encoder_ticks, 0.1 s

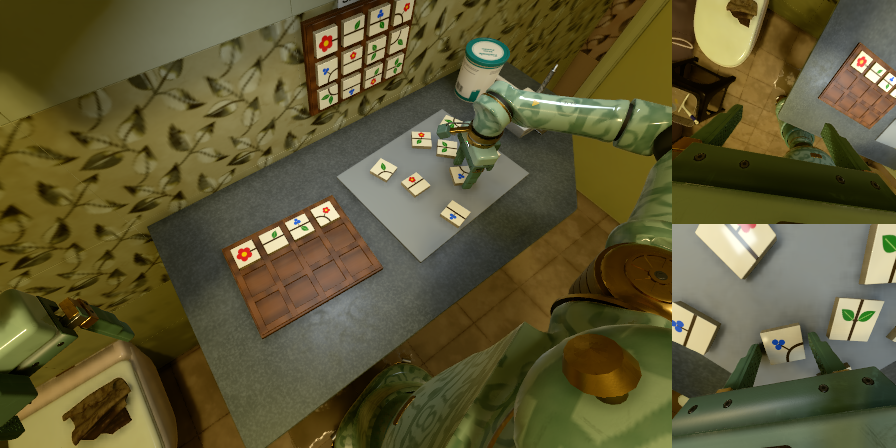R joints 84 93 -91 107 -121 92 -62, 353 -517 28, 0 -1 -100, 74 -67 0, 66. L joints 135 43 -103 92 164 -128 95, 464 238 320, 0 0 -100, 0 -100 0, 110. Torso joints 341. Base. Camera 244 69 682, 33 -35 -88, -74 -67 -1
3006,3107,1013,3260,671,3096,1347,66,3581,2533,874,3096,3912,593,3128,110,341,0,0,2048

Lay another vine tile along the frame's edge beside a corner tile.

3004,3106,1012,3259,672,3091,1349,49,3581,2533,874,3096,3912,593,3129,110,341,0,0,2048
